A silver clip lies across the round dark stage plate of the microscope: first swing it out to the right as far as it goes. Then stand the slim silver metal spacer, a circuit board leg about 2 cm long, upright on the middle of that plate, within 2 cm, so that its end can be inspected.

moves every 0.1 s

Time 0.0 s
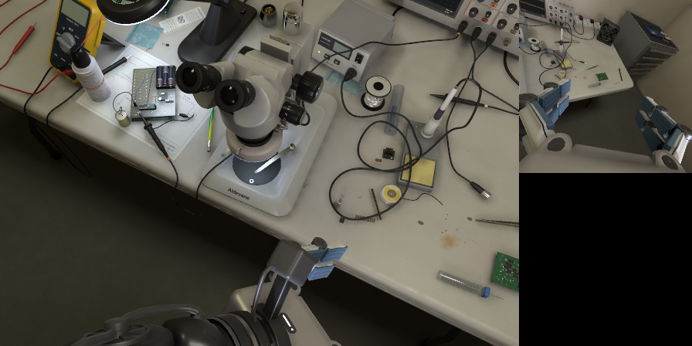C564 R528617270578556529550474418120e460511213

hold
R495506503499499500500
R488516508497497499494
R479528516495494499500
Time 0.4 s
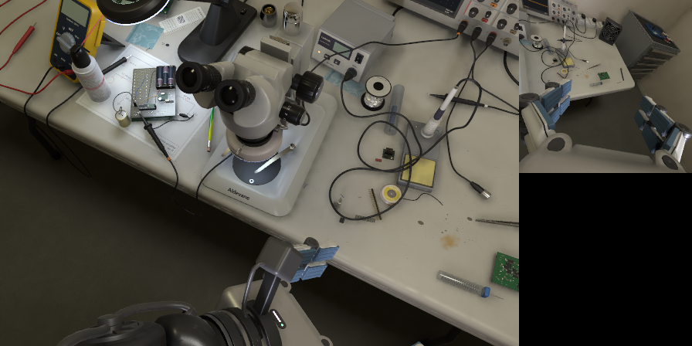C564 R525621272577556530552471419115e461512215

R472536524494492498492
R468540529494491497500
R466542532495491496494
R466541533496491496500
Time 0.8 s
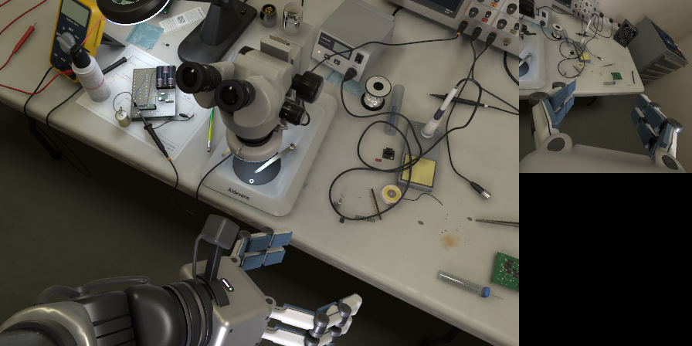C564 R513636283576555534559463428106e459521233

R466540535498491496493
R466540535501491497500
R466540536503491497492
R467539537505493498500
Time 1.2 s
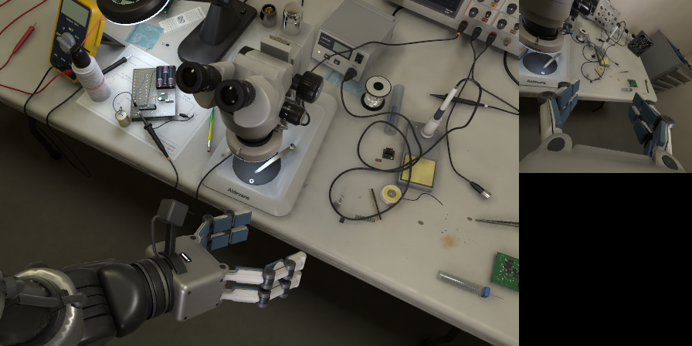C564 R500652296575551543565461434095e453536251

R468538539507495499492
R471536542511497501500
R474534544515499502492
R477531547519502504500
